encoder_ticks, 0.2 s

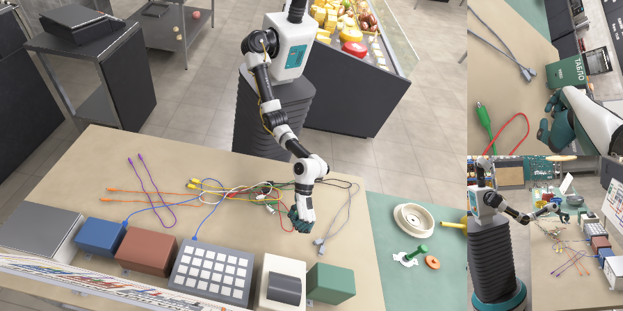R joints 44 -2 60 -23 -62 -10, 677 -285 58, 3 -45 -89, 100 9 -1, 5, tips 17 33 106, 18 62 107, 7 43 74, -10 41 66, -21 39 60. Torso joints 328. Base. Camera 950 -698 910, -59 30 -75, 38 92 7
2552,2023,2729,1785,1344,1937,5,17,33,106,18,62,107,7,43,74,-10,41,66,-21,39,60,328,0,0,2048

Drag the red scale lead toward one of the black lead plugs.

2548,2022,2738,1785,1340,1936,5,17,33,106,18,61,108,6,43,74,-10,41,66,-21,39,59,328,15,15,2013
